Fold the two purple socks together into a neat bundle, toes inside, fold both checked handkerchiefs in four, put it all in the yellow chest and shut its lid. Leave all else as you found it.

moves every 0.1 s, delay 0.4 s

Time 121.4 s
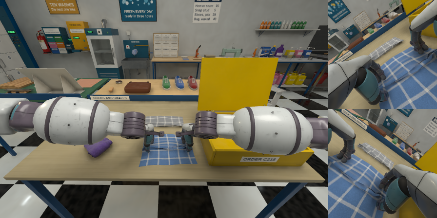C531 R533627367500600500493500600034t521529653i533583655m509585654e641554298 L482627366501600500497500400035t521471653i533417655m509415654e375540305 E500532

Rt501507499i500494499 Lt500495500i500506500m500504501
Rt501507499i500493499m500495500 Lt500494500i500506500m500504501
Rt501507500i500494500m500495500 Lt500494500i500507500m500505500
Rt500505500i500496500m500495500 Lt500494500i500507500m500506500
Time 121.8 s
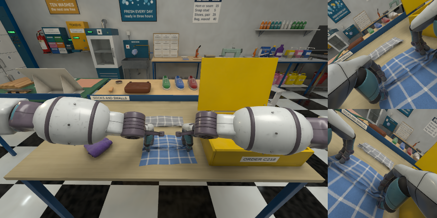C531 R533627367500600500493500600025t521532654i534575655m509580654e641554298 L482627366501600500497500400026t521468653i533424655m509420654e375540305 E500532

Rt500506500i500495500m500495500 Lt500493499i500507499m500506499
Rt500507500i500495500m500495500 Lt500493500i500507499m500506500
Rt500507500i500495500m500495500 Lt500492500m500505500
Rt500508499m500495500 Lt501498500m500505500
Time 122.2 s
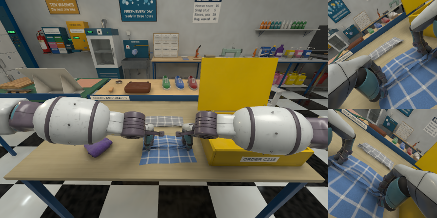C531 R533627367500600500493500600012t521538653i534567655m509573654e641554298 L482627366501600500497500400015t521463654i534431655m509425655e375540305 E500532

Rt500509499m500495500 Lm500506500
Rt501505499m500495500 Lm500506500
Rt502514496i498495498m500496497 Lt501489497i499502499m500502498
Rt503523492i497491496m499492495 Lt502480495i498506498m499504496
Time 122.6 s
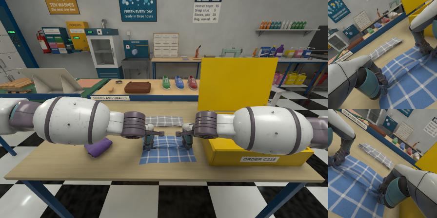C531 R533627367500600500493500600003t521542654i534563655m509567655e641554298 L482627366501600500497500400004t521459654i534439655m509432655e375540305 E500532

Rt503531489i496488495m499489493 Lt503472491i497510496m499507495
Lt503473490i496511495m499508495
Li496511495
hold
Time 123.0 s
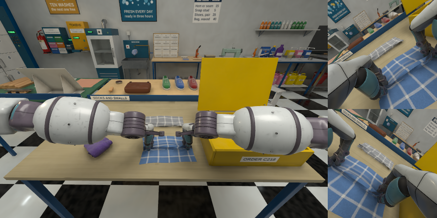C531 R533627367500600500493500600000t521542655i534561655m509563655e641554298 L482627366501600500497500400000t521459654i534440654m509438655e375540305 E500532

Rt504530489m497489494 Lm499509496
hold
hold
hold
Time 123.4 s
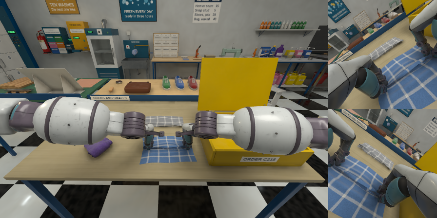C531 R533627367500600500493500600000t520543654i533560654m510564654e641554298 L482627366501600500497500400000t521455653i533438655m509437653e375540305 E500532

R501498502 L500498502e500495500
R501490502 L500490502e499489499
R501479504501500500500 L500478504
R500471505502500500500 L499471505502500500500
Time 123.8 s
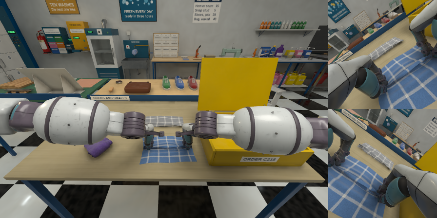C531 R533627367500600500493500600000t520543654i533560654m508563654e641554298 L482627366501600500497500400000t521455653i533438655m510438653e375540305 E500532

R499464511503500500500 L498464512503500500500
R497462518503500499500e495480506 L496463518503500500500
R496462526503500499500 L496462526503500501500
R496464530503500500500 L496465530503500500500
